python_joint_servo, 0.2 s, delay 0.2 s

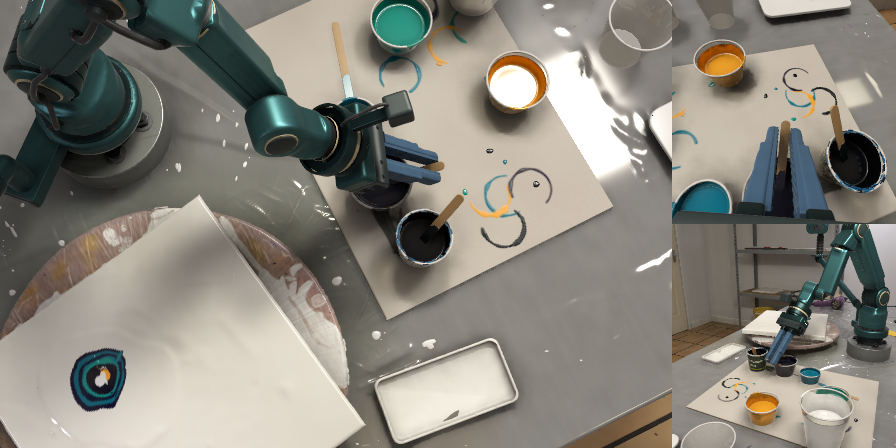R joints -8 26 132 -32 -23 -164, 379 64 66, 62 29 -73, 43 -90 1, 12. Camera 370 -212 873, -8 22 -97, 94 34 0
arm.servo_j([-0.132, 0.450, 2.310, -0.558, -0.398, -2.856])
arm.gripper.move(0.012)

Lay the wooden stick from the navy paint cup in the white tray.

arm.servo_j([-0.130, 0.434, 2.312, -0.568, -0.395, -2.845])
arm.gripper.move(0.007)
